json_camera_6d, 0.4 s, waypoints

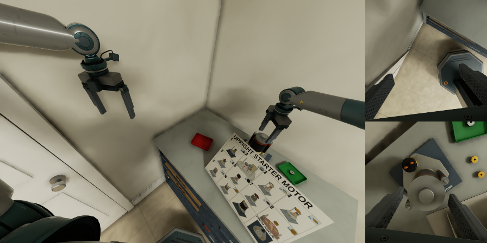R 478 78 708, 0 74 68, -8 67 -73, 88. L -274 -36 510, 0 74 68, 98 14 -16, 128. Base. Camera 1609, 0 -73 -68
{"right": {"position": [0.478, 0.078, 0.708], "rotation": [0.997, 0.053, -0.059, -0.079, 0.675, -0.734], "gripper": 0.088}, "left": {"position": [-0.274, -0.036, 0.510], "rotation": [0.213, -0.662, 0.719, 0.977, 0.143, -0.158], "gripper": 0.128}, "base": [0.000, 0.000, 0.000]}

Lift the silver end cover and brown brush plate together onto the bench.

{"right": {"position": [0.478, 0.102, 0.730], "rotation": [0.997, 0.052, -0.059, -0.079, 0.676, -0.733], "gripper": 0.088}, "left": {"position": [-0.274, -0.036, 0.510], "rotation": [0.213, -0.662, 0.718, 0.977, 0.143, -0.158], "gripper": 0.128}, "base": [0.000, 0.000, 0.000]}
